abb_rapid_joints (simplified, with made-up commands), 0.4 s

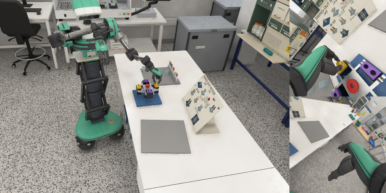R joints 106 23 -77 80 -110 91 -125, 556 -44 454, 0 0 -100, 100 0 0, 96, tips 15 -12 123, 21 106 124, 4 106 125, -13 107 122, -28 104 102. L joints 42 22 -14 76 -6 -97 58, 591 382 169, 0 1 -100, -50 -87 -1, 3, tips 15 -34 124, 16 -59 125, 7 -45 63, -10 -43 56, -22 -42 51. Torso joints 414. Base. Camera 1930 -483 1245, -69 39 -61, 46 89 5
T_ROB_R: MoveAbsJ [106.4,23.2,-76.7,80.3,-109.9,91.1,-125.5], v10, fine, tool0;
T_ROB_R: g_MoveTo 96.0;
T_ROB_R: Set_thumb [14.9,-12.0,123.1];
T_ROB_R: Set_index [21.1,105.6,124.2];
T_ROB_R: Set_middle [3.9,106.3,125.3];
T_ROB_R: Set_ring [-12.5,106.7,121.6];
T_ROB_R: Set_little [-28.2,104.3,102.2];
T_ROB_L: MoveAbsJ [42.5,22.3,-14.1,76.0,-6.4,-96.5,58.5], v10, fine, tool0;
T_ROB_L: g_MoveTo 3.0;
T_ROB_L: Set_thumb [15.4,-34.1,124.1];
T_ROB_L: Set_index [16.0,-59.1,125.4];
T_ROB_L: Set_middle [6.5,-45.0,62.8];
T_ROB_L: Set_ring [-10.4,-42.6,55.9];
T_ROB_L: Set_little [-21.9,-41.8,51.0];
Set_torso [414.4];
Set_base [0.0,0.0,0.0];

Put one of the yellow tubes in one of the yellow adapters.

T_ROB_L: MoveAbsJ [41.8,22.2,-14.1,75.7,-6.6,-95.6,59.0], v20, fine, tool0;
T_ROB_L: g_MoveTo 0.0;
T_ROB_L: Set_thumb [16.4,-41.6,121.6];
T_ROB_L: Set_index [17.2,-51.4,122.7];
T_ROB_L: Set_middle [6.5,-44.5,63.1];
T_ROB_L: Set_ring [-10.6,-42.8,55.6];
T_ROB_L: Set_little [-21.5,-41.7,51.1];
Set_base [-0.1,0.2,0.0];
